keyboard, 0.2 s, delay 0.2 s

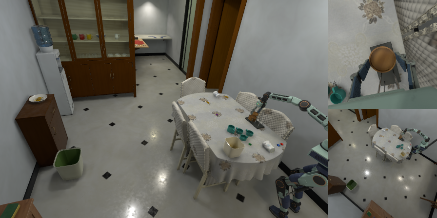R 1185 1138 1749, -6 98 19, 96 0 29, 87. Base. Camera 2031, 3 55 83, 100 -6 0

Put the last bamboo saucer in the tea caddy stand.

> a1 f4 x6
